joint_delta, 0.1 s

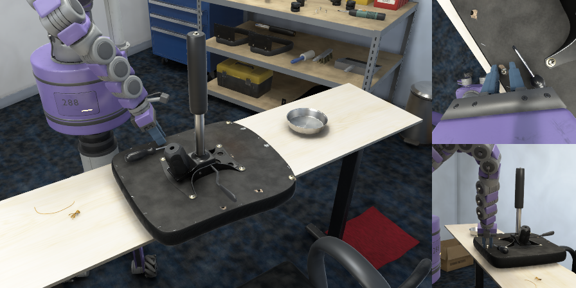R joints -35 15 24 34 41 -4 42, 336 300 77, -3 41 -91, 100 8 0, 24. Torso joints 103. Base. Camera 1474 411 826, -82 5 -57, 7 100 -1

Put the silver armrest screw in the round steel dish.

R501500500500500500500497
